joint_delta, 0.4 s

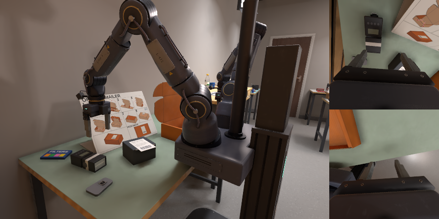R joints 7 -6 -39 135 -29 38 -24, 204 -390 148, 0 0 -100, -1 -100 0, 58. L joints 28 23 7 101 -28 51 10, 423 391 149, 0 0 -100, 25 -97 0, 95. Torso joints 508. Base. Camera -250 759 415, 62 -75 -23, -77 -64 2

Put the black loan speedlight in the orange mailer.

R500500500500501500499500 L500500500501499500500500 B506514498
